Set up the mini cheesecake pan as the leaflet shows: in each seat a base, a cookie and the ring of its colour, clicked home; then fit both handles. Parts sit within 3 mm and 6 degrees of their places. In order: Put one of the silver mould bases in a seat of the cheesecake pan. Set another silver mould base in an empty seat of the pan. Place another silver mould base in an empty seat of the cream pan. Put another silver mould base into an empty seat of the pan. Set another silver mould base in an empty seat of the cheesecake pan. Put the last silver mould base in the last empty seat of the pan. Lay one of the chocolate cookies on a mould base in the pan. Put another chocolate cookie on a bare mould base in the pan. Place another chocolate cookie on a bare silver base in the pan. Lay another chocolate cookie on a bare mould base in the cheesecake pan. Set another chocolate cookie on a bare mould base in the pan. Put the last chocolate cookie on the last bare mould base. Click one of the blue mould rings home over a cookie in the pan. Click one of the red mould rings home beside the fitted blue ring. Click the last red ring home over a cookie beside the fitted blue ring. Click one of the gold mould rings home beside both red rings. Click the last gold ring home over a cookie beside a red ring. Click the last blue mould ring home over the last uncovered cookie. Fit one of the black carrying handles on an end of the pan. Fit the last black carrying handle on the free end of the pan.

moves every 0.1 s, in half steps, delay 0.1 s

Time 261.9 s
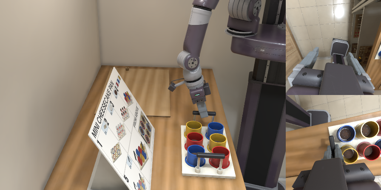C528 R559667518533594497491500400013e562550540 L666630457500600501405500532094e678518499

hold
hold
R501498503
hold
R501498503500500500519
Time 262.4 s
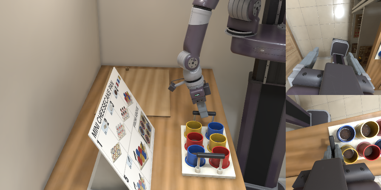C528 R559667518533595497491500400013e562550541 L666630457500600501405500532094e678518499

hold
R500498500
hold
hold
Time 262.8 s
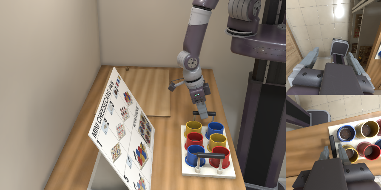C528 R559667518533594497491500400032e562550541 L666630457500600501405500532094e678518499

hold
hold
R501490503
R501478503
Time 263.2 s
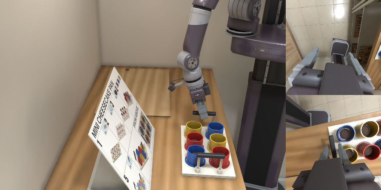C528 R559667518533594497491500400032e562550540 L666630457500600501405500532094e678518499

R502462501
R503448502
R506428506
R511416512
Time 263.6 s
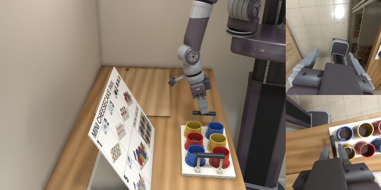C528 R559660518532595497491500400032e564544543 L666630457500600501405500532094e678518499

R518426524
R525446535
R525468535
R520486528
